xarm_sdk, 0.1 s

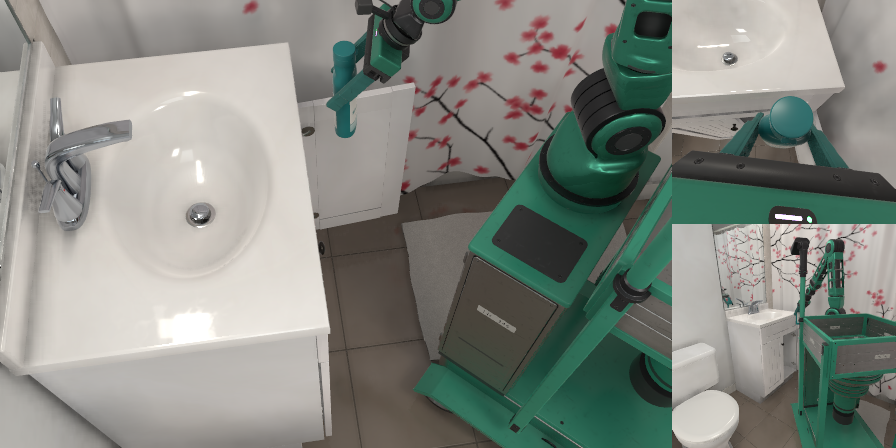R 709 122 894, 49 30 -82, 52 -85 0, 75. Camera 191 806 1821, 31 -41 -86, -80 -60 0
arm.set_servo_cartesian([708.9, 122.0, 893.8, -179.9, -35.1, 31.4])
arm.set_gripper_position(497)

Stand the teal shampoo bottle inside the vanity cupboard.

arm.set_servo_cartesian([707.4, 122.4, 838.5, -179.3, -33.7, 32.0])
arm.set_gripper_position(434)
